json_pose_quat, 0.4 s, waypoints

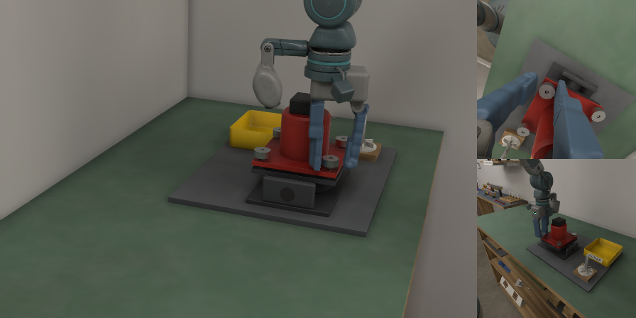R 523 153 90, -1 0 -100, 87 49 -1, 34. Camera 40 1086 488, 53 -77 -36, -82 -58 4
{"arm": {"position": [0.523, 0.153, 0.090], "rotation": [0.004, -0.504, -0.864, 0.002], "gripper": 0.034}}

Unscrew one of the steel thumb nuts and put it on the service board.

{"arm": {"position": [0.517, 0.153, 0.090], "rotation": [0.002, -0.377, -0.926, 0.001], "gripper": 0.000}}
